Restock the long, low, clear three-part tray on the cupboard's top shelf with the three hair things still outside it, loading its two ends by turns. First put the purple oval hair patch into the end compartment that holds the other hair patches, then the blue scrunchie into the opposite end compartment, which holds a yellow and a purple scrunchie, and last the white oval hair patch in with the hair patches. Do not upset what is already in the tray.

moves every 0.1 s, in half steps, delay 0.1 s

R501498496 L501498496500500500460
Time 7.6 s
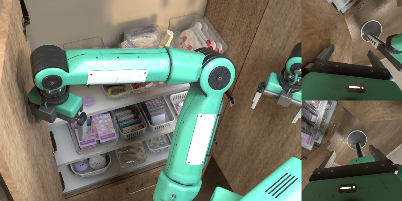C552 R607713413500600501593500463110e684673361 L461698382500600500592500462110e549663402

R507498488 L510502503500502500460
R513498474 L522510515500504500460
R525498456 L539518531499508502468
R535498436 L554528548500514503500
R542498424e553494453 L558538562500518503500e568536521
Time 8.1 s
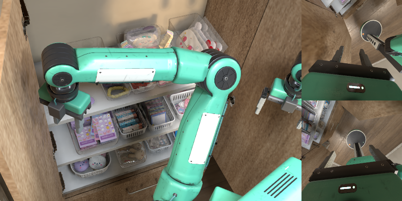C552 R610713406500600500593500462110e688673358 L467702388500600499590500457052e554666405

R546498416e553496445 L555544569499520502500e566538519
R541498415e552500447 L544548573499522502500e557542522
R535498423e547504453 L532554579500524500500e547542524
R526498441e537506463 L521558583500526500500e535538523
R517498460 L510560584499526502500e524536524
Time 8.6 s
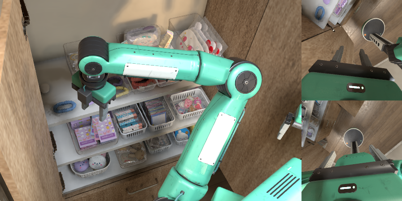C552 R622713385500600501593501462110e702672344 L480716409498600498580500439052e570676411

R507498478 L498558583499528504500
R502498491 L490560584500528503500
L481562582499528502500
L475562580499530502500
L472560577500530503500e476522530
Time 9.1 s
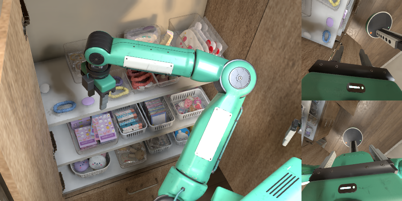C552 R624713382500600501593500462110e706672340 L478734433496600497561500420052e572685419

L473558576500528503500e474522530
L473558573500526503500e472526532
L474560571500526503500e471530533
L476560565500524503500e472530532
L476558560500520503500e472532532
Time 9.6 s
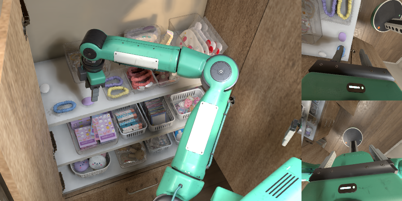C552 R624713382500600500593500462110e705672340 L471751454493600497538500407052e564692427

L480548545500514503500e477528525
L486534527500510503500
L493518515
R503498492 L499506504
L501500498500502500500
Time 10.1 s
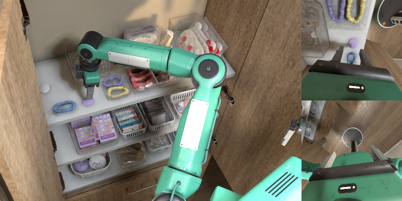C552 R623713382500600500593500462110e705672340 L467762464492600497529500404052e559698433

hold
L500498497
hold
hold
hold
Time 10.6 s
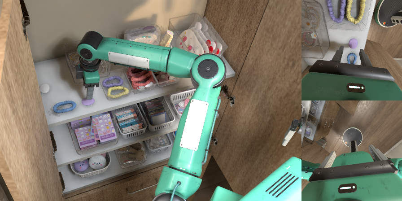C552 R624713382500600500593500462110e706672340 L467763464492600497528500404052e559699434

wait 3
R502498494 L503496492
R503498492
L502496494
L501496496
hold
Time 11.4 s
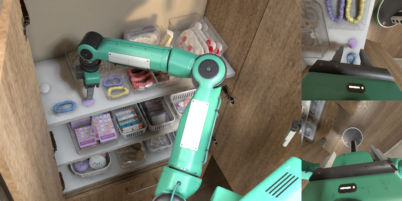C552 R624713381500600500593500462110e706672339 L467762463492600497528500404052e559698433

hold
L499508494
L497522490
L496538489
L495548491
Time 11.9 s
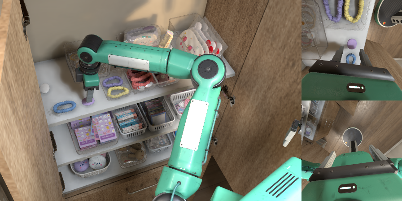C552 R624713381500600500593500462110e706672339 L467766463492600497528500404052e559699434

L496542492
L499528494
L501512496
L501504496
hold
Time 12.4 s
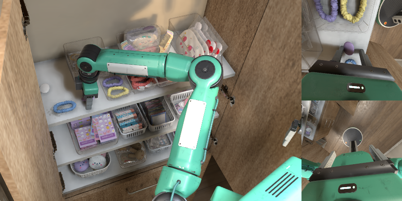C552 R624713381500600500593500462110e706672339 L466774462492600497528500404052e558703436

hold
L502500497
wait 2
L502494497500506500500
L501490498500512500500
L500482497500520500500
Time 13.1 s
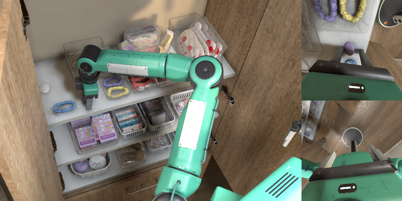C552 R624713381500600500593500462110e706672339 L466774462491600498526500403052e558703436

L501476496500528500500
L501472496500534500500e497470485
L501474496500534500500
L501476496500534500500
L502478497500536500494
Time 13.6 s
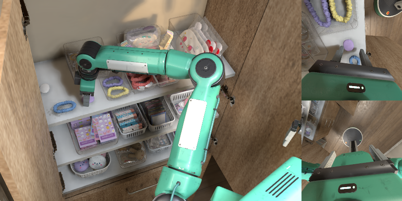C552 R624712381500600500593500462110e706672339 L466769462491600500500500400052e557696433

L501480496500536500500
L501484493500534500500
L503490490500534500500
L503494490500534500500
L501498496500534500500
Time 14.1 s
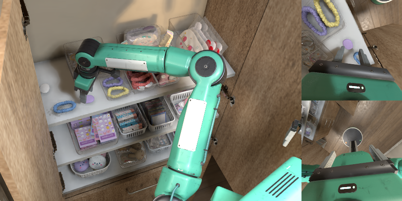C552 R624713381500600500593500462110e706672339 L466765461492600503466500406046e556690429

L500502500500534500500
L498504506500534500500
L494504511500534500500e481486495
L494504513500534500500e478488495
L494504513500530500500e481494498
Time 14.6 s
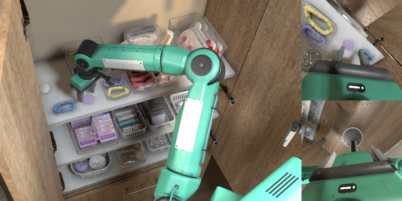C552 R624713381500600500593500462110e706672339 L466766463494600506435500424046e551685426

L495504509500520500500
L498500506500514500500
hold
L501498498502502501500
hold
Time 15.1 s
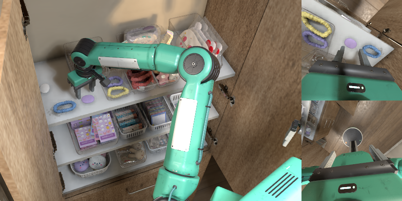C552 R624713381500600500593500462110e706673339 L465767466495600506424500435046e549684426

hold
L501498496500500500500
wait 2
L507514498500500500509
L511528496
L508532496
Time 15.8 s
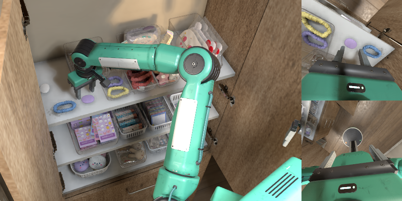C552 R624713381500600500593500462110e706673339 L465770466495600507424500435055e549685427

L504526498
L502516497
L501506496
hold
L501502496
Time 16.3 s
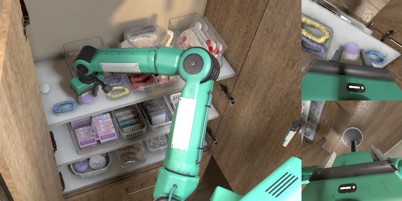C552 R624713381500600500593500462110e706673339 L466775466495600507424500435055e549687428

hold
hold
L501502496500500500475
hold
hold
hold
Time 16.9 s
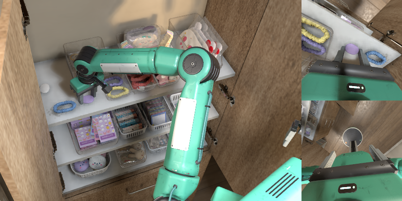C552 R624713381500600500593500462110e706673339 L466775466495600507424501435042e549686428

L501498496
L501484496
L501462498499502502500
L502432497500504500495
L510412497500504500500
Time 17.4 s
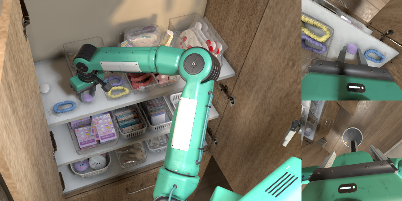C552 R624713381500600500593500462110e706673339 L466771466494600507424500436034e550686427

L527408508500506500500
L548418520500508500500
L572446531500510500500e546490478
L587474541500510500500
L595490544500512500500
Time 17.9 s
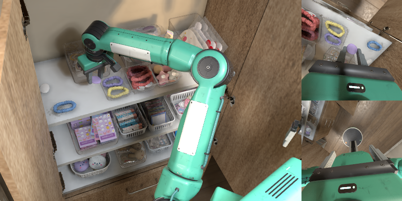C552 R624712381500600500593500462110e706673339 L478750472495600507419500442034e561680419

L595496544500512500500
L593498543501510498500
L595498542501510498500
L595498542500512500500
L593496543500512500500e537516491
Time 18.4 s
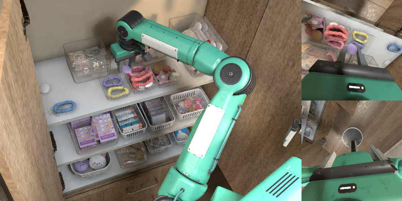C552 R624713381500600500593500462110e706672339 L502750483496600507414500450034e573684417

L595498544501510498500
L592500545501510498500
L584508539500510500500
L575514534501510498500
L548520523501506498500
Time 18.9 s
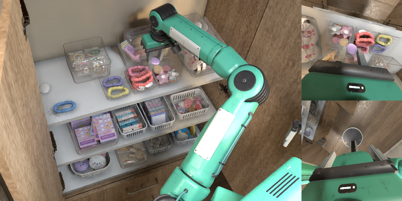C552 R624713381500600500593500462110e706672339 L528751496496600507409499459034e583690415

L523520510500504500500
L507514501
L500508497
hold
hold
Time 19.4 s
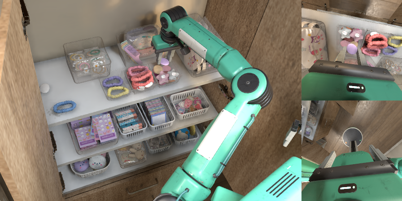C552 R624713381500600500593500462110e706672339 L535755499497600508407500462034e586693416

hold
hold
hold
L497500498
hold
hold
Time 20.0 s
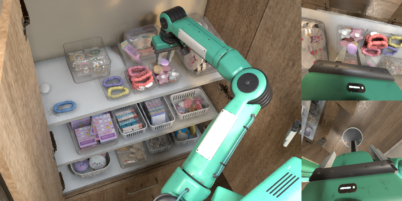C552 R624713381500600500593500462110e706672339 L535756500497600508407500462034e586693416

hold
L493510509
L487522520
L485536522
L489544517
L493542505
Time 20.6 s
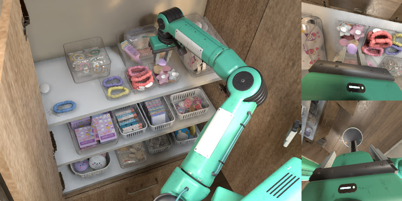C552 R624713381500600500593500462110e706672339 L533760503497600507407500462034e583696420

L498530499503500500513
L501514496
hold
L500498497500500500500
hold
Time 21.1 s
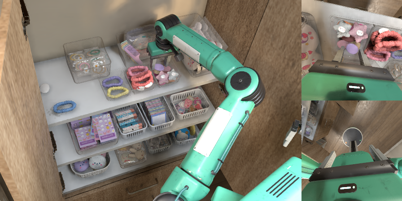C552 R624713381500600500593500462110e706672339 L532768504497600508407500462047e584699422

hold
L500498497
hold
hold
hold
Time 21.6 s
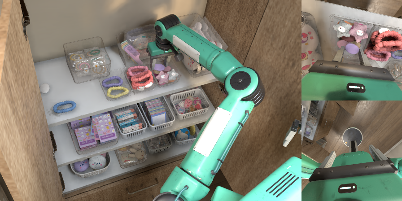C552 R624713381500600500593500462110e706672339 L532768504497600508407500462047e584699422

hold
L500480497e493492499
L498458496500504500500e488482496
L495436493499510502500e485476493
L487422487497518500500
L466436475497526500500
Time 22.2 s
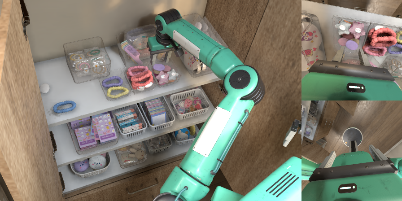C552 R624713381500600500593500462110e706672339 L532760504497600508406500466047e582695420

L445460464496532502522
L431480458496534502500
L427492457496536502500
L425498453493536502500
L424498450493534502500
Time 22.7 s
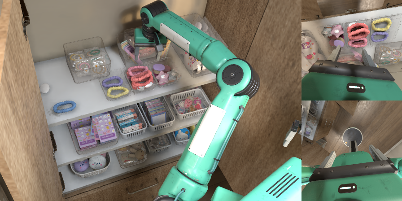C552 R624713381500600500593500462110e706673339 L517750496498600506400498495069e574685418

L425498453496534502500
L425498453496534502500e453470496
L424498450496534502500e451472494
L426498452496534502500e451476494
L425498453496536502500
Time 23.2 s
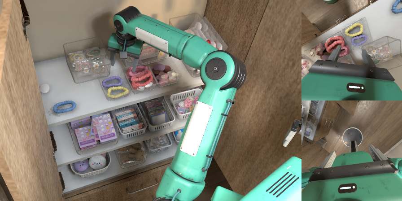C552 R624713381500600500593500462110e706672339 L496750483497600502404497528069e561677416

L425498453496536502500
L426498452495534503500
L426498452495534503500
L426498454496534502500
L425498453496534502500
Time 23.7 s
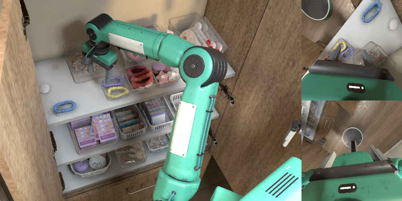C552 R624713381500600500593500462110e706672339 L475750471496600499419497559069e546670413

L426498452496534502500
L428500453496534502500
L432510457496534502500
L437522460496534502500
L454544468496530502500
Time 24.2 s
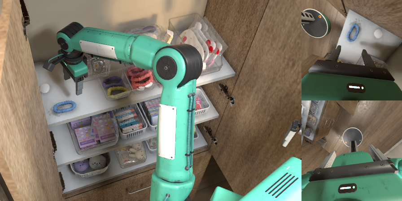C552 R624712381500600500593500462110e706672339 L454751459494600497443499582069e529666409

L471566479498524503500
L489574489498516503500
L499572494499512502500
L502554497
L502534497
